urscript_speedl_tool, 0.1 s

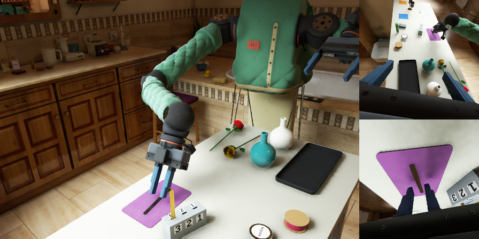R -77 481 626, -30 82 -49, 85 0 -52, 25. L 414 224 809, -65 61 -44, -53 4 85, 110. Camera 511, -2 40 92, 100 4 0

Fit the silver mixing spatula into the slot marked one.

speedl(in_tool([0.014, 0.007, 0.019, 0.00, 0.00, 0.00]), a=5) # right
rq_move(205) # right
speedl(in_tool([0.000, 0.000, 0.000, 0.00, 0.00, 0.00]), a=5) # left
rq_move(0) # left
